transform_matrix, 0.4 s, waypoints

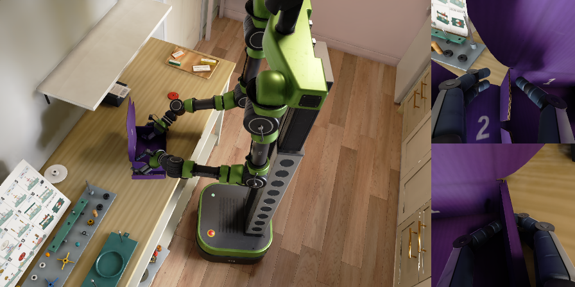R 566 -117 882, 76 7 -65, 4 -100 -6, 5, tips 0 -9 142, 12 14 146, -12 14 145. L 559 117 962, 85 -2 -53, -2 -100 0, 43, tips 0 31 145, 12 -30 146, -12 -30 147. Base. Camera 286 1043 2434, -5 -59 -80, -99 -4 9
right matrix: 0.648 0.037 0.761 0.566 -0.021 -0.998 0.067 -0.117 0.762 -0.059 -0.645 0.882; gripper: 0.005; thumb: 0.000 -0.009 0.142; index: 0.012 0.014 0.146; middle: -0.012 0.014 0.145
left matrix: 0.528 -0.016 0.849 0.559 -0.007 -1.000 -0.015 0.117 0.849 0.002 -0.528 0.962; gripper: 0.043; thumb: 0.000 0.031 0.145; index: 0.012 -0.030 0.146; middle: -0.012 -0.030 0.147
base: 0.000 0.000 0.000

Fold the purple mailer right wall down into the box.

right matrix: 0.635 0.047 0.771 0.563 0.013 -0.999 0.050 -0.119 0.772 -0.022 -0.635 0.885; gripper: 0.000; thumb: 0.000 -0.006 0.142; index: 0.012 0.005 0.143; middle: -0.012 0.007 0.143
left matrix: 0.529 -0.016 0.849 0.561 -0.006 -1.000 -0.015 0.117 0.849 0.003 -0.529 0.960; gripper: 0.044; thumb: 0.000 0.030 0.145; middle: -0.012 -0.031 0.146
base: 0.000 0.000 0.001
